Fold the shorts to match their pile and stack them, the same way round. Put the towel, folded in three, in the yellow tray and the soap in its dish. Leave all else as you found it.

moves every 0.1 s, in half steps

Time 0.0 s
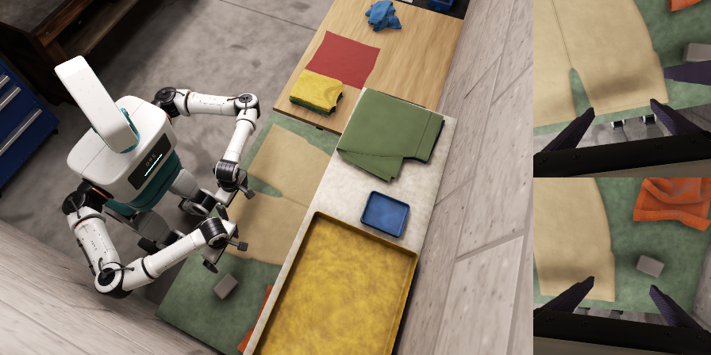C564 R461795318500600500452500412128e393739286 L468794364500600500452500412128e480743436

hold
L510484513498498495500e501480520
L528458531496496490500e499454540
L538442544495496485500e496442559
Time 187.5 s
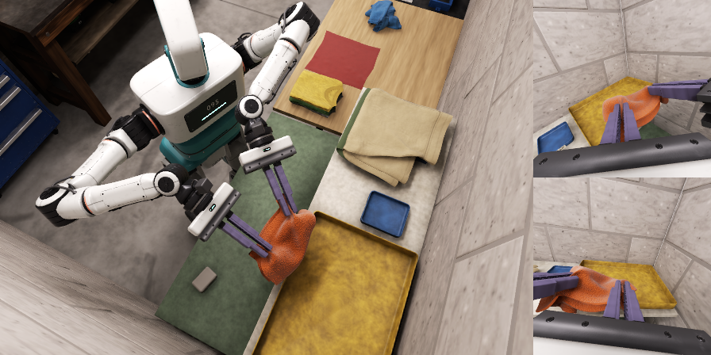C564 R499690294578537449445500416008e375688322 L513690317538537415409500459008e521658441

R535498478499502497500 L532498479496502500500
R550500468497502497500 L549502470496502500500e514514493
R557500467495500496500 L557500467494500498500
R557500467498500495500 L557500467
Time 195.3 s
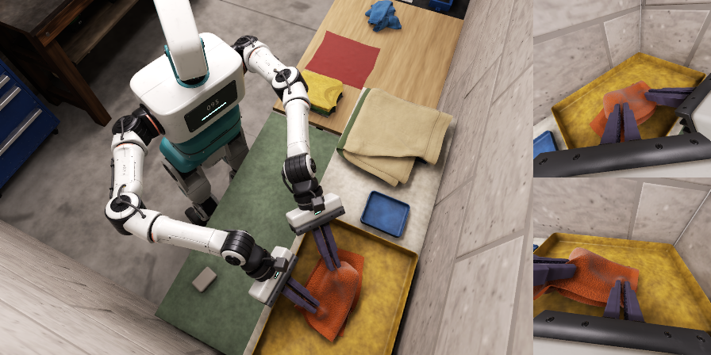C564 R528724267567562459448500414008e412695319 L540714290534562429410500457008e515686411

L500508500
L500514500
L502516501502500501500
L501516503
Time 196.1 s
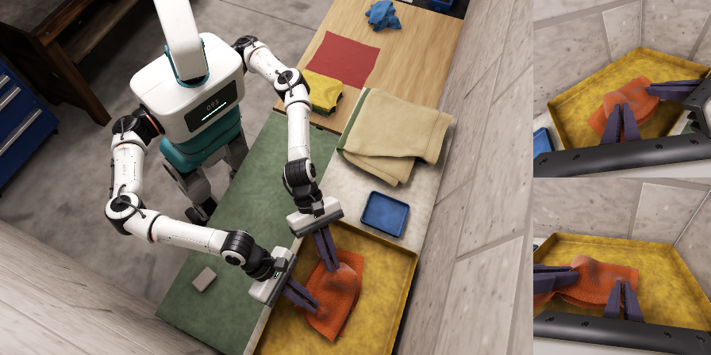C564 R528724267567562459448500414008e412695319 L540720290534563430410500456008e516688411

L499516502
L501516503502500501500
R498504499501500503500 L501516503
R498508499 L499516502502500501500
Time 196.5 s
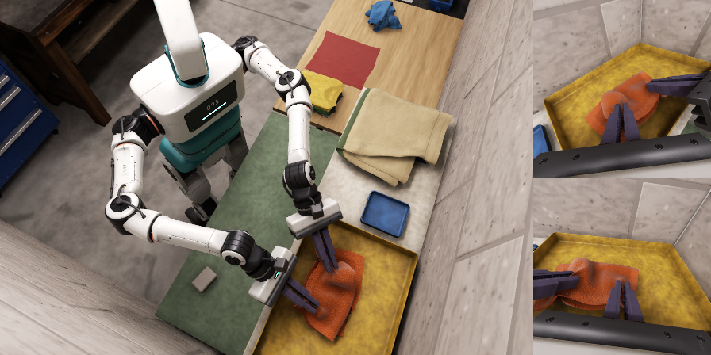C564 R527725267567562459448500414008e413695319 L540723290534564431410500456008e517689412

R497512501503500503500 L502516501
R497512501503500503500 L502516501502500501500
R497510501502500505500 L501516503
R497510501502500505500 L499514502502500501500
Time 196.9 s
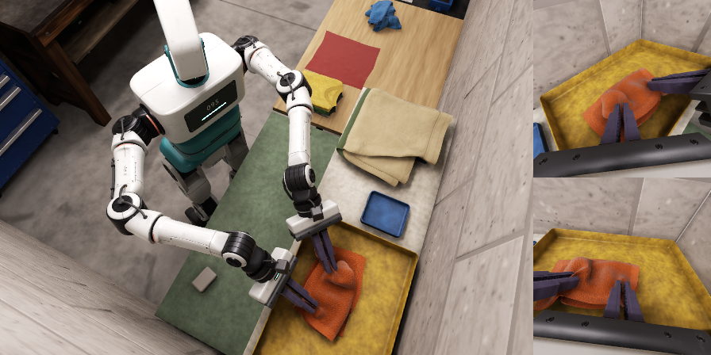C564 R527727267565565461449500414008e413696319 L540727291533565432410500456008e518690412

L500510500
R500504500
hold
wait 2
R499502497
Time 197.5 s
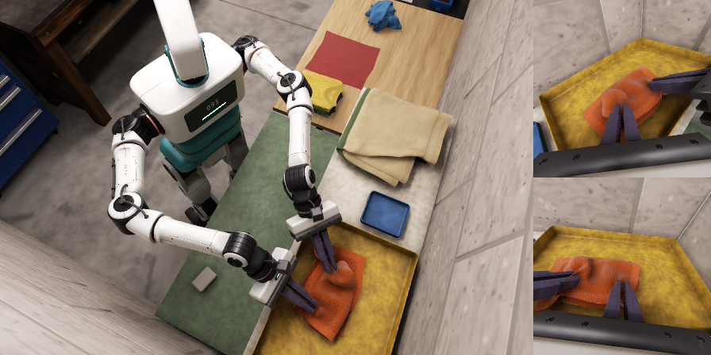C564 R527728268565566461449500414008e414696319 L540727291533565432410500456008e518690411

R499504497
R501506498
R500506500
R500506500
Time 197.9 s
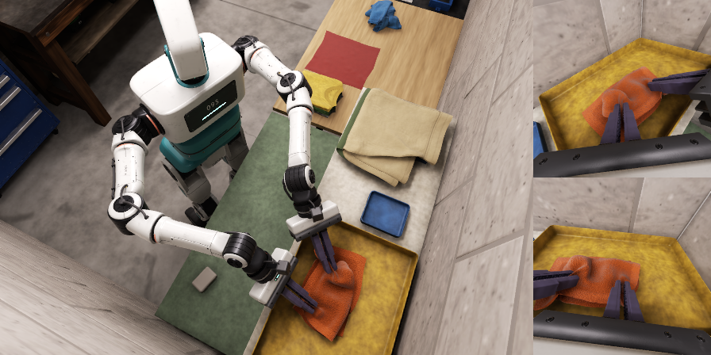C564 R527728267565566461449500414008e414696319 L540727291533565432410500456008e518690411

R501506498
hold
R500504500
R500506500
R501506498500500500510 L500504500502500501508
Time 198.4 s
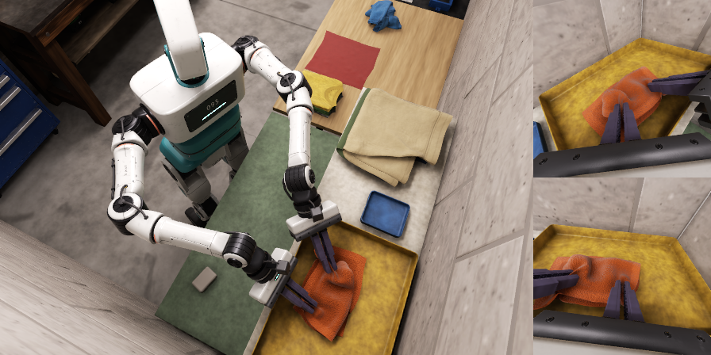C564 R527729267565565461449500414008e413696319 L540727291533565432410500456008e518690411

R501506498502500501507
R499506497502500501513 L502504501500500500515
R498506495 L504504502
R497504492500500500510 L506504502502500501522
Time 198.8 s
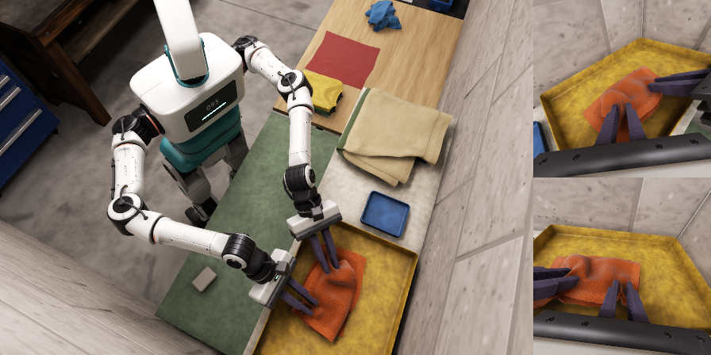C564 R527729267565565461449500414018e413697319 L541728291534565432410500456023e519690412

R495504491 L507500503
R497504492501500503518 L507500503499500502507
R497504492 L507502503
R496504494500500500524 L507502503500500500507
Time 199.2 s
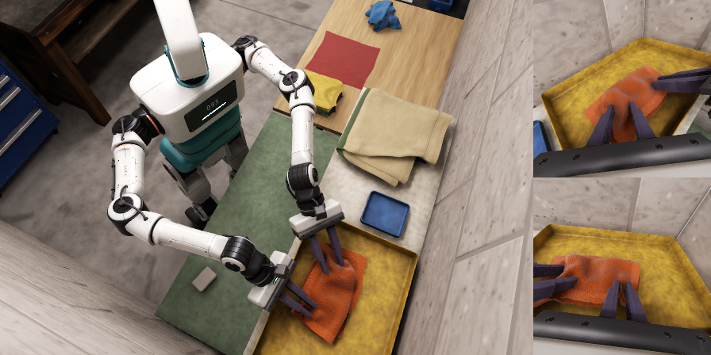C564 R526729266565566461449500414015e413697319 L542728292533565432410500456037e520690413

R495504491 L508502501
R495506491500500500524 L508502501500500500507
R499504493 L507504503
R497502492501500503506 L507504503500500500507
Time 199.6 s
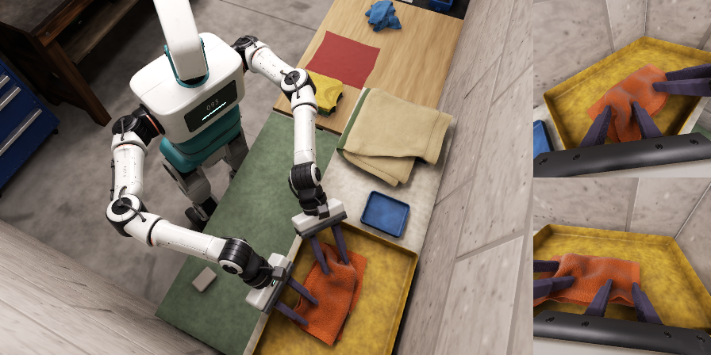C564 R525729264565565461449500414045e412697319 L544728293533565432410500456051e521690413

R497504492 L507504503
R496506494500502500507 L507504503500500500507
R496506494 L507502503
R498506495 L506504502
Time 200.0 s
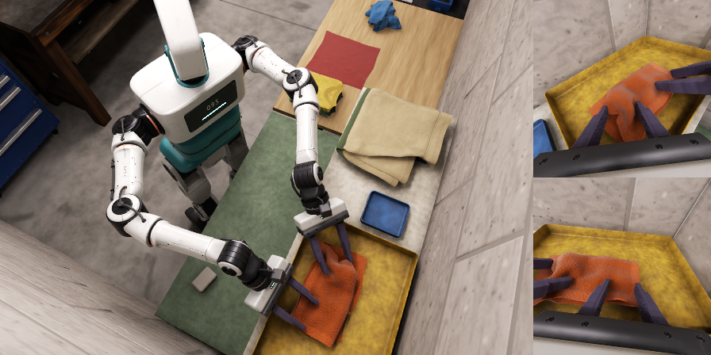C564 R524729263565565461448500414057e412697319 L545729293533565432410500456065e523690414

R498508495 L506506502
R498508495 L504506502
hold
L503504499
hold
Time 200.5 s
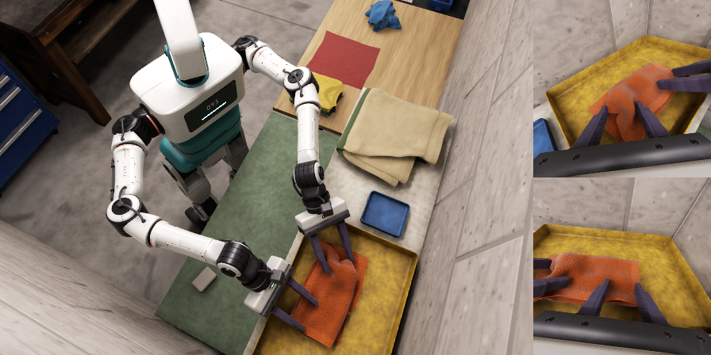C564 R524729263565565461448500414057e412698318 L546729294533565432410499456065e523690415

L501504498503500499497
L501504498503500499509
hold
L500502500500500500490
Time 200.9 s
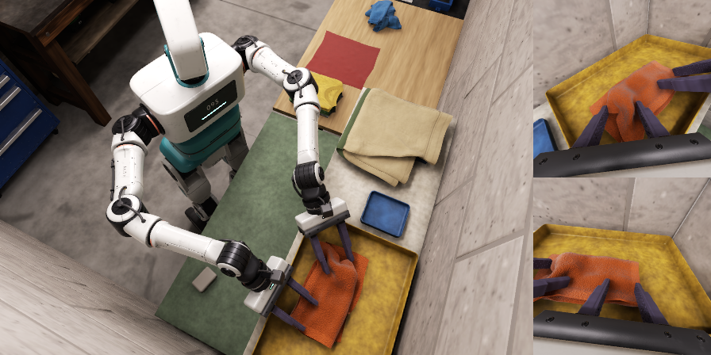C564 R524729263565565461448500414057e412698318 L546730294533566432410500456062e523690414

L500502500500500500505
hold
hold
L503502499500500500510
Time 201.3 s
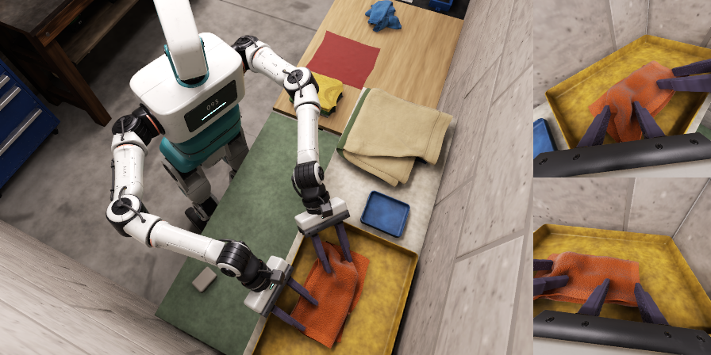C564 R524729263565565461448500414057e412698318 L546730294533565432410500456058e523690415

hold
hold
hold
hold
L499490502503500499500
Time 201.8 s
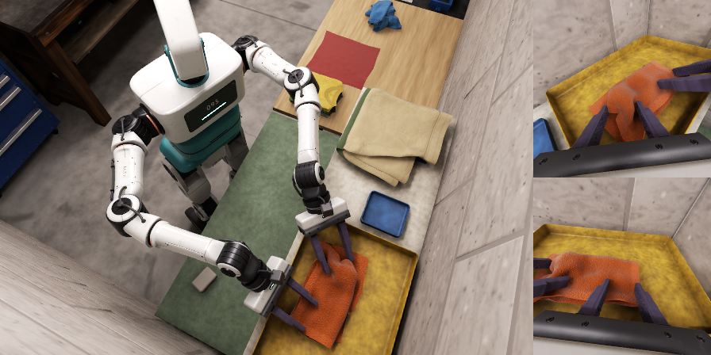C564 R524729263565565461448500414057e412698318 L546730294533565432410500456065e524690415

L498476504
L497464507
L499460513500500500488
L508464518
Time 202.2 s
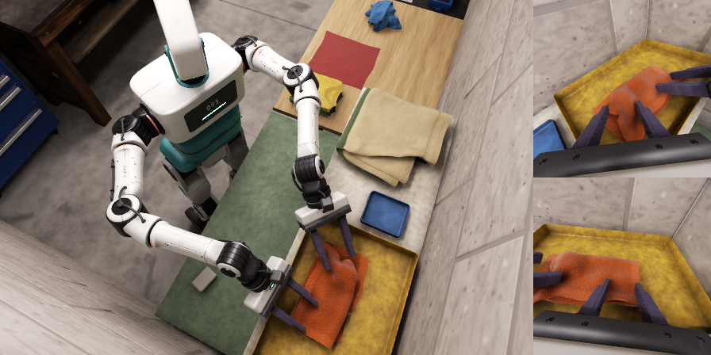C564 R524729263565565461448500414057e412698318 L546723296533566432410500456065e523687416

L514470519500500500476
L517486516
L515496510
L510500506
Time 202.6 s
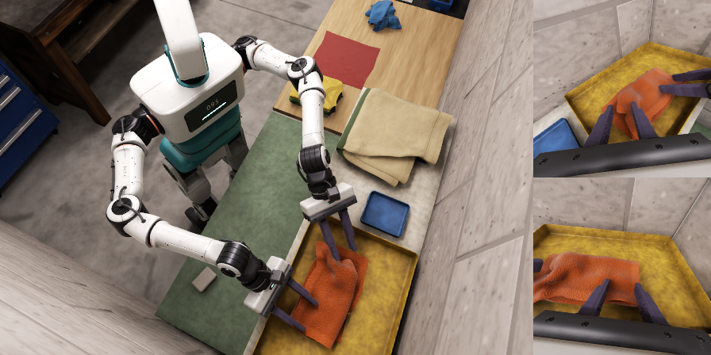C564 R524729263565565461448500414057e412698318 L549719300533566432410500456041e526684420

hold
hold
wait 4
L501502498
L502502496
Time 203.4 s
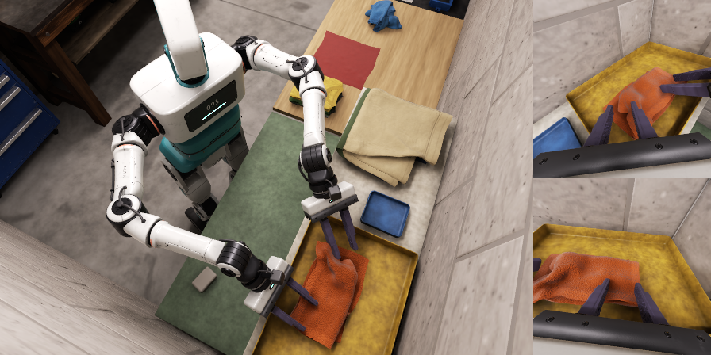C564 R524729263565565461448500414057e412698318 L549719300533566432410500456041e526684420

hold
hold
hold
L489498474496502498515
L479498450493504497500
